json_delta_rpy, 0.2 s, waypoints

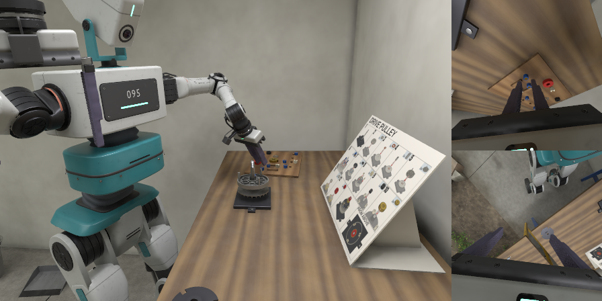R 320 -339 1160, 0 1 -100, 44 90 1, 128. L 331 468 873, 18 49 -85, -94 34 0, 25. Camera 765 -570 1273, -48 83 -30, 87 49 -5

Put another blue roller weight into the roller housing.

{"left": {"position": {"x": 0.1, "y": -0.5, "z": 0.2}, "rotation": {"roll": 0.4, "pitch": -0.3, "yaw": 0.0}}}
